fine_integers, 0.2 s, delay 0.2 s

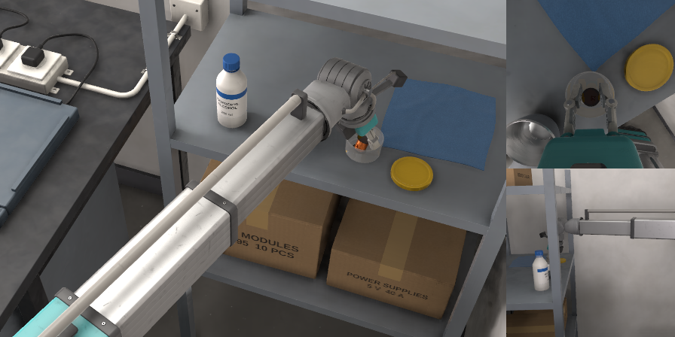R 475 -868 33, 8 -40 -91, -98 -19 0, 25. Camera -289 -269 1045, 59 -28 -76, -43 -90 1
47533,-86828,3251,21910,-18098,4672,2501

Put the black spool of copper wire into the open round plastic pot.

47537,-86832,3229,21899,-18092,4686,4001
